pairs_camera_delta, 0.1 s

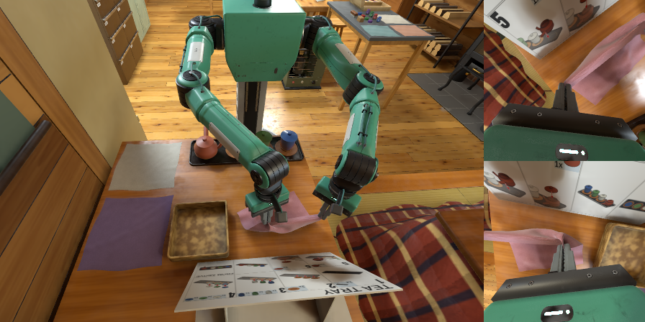R 72 174 654, 4 74 67, -91 31 -28, 2. L 251 165 671, -11 71 69, -76 -51 40, 2. Base. Camera 725, 2 -65 -76

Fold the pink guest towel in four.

R: position x=-1 y=+1 z=+0 rotation rx=-0.2 ry=+0.2 rz=+0.2 grip=+1 | L: position x=+0 y=-1 z=+1 rotation rx=+0.0 ry=-0.1 rz=-0.3 grip=+2 | base forward=+0 left=+0 turn_left=+0.0
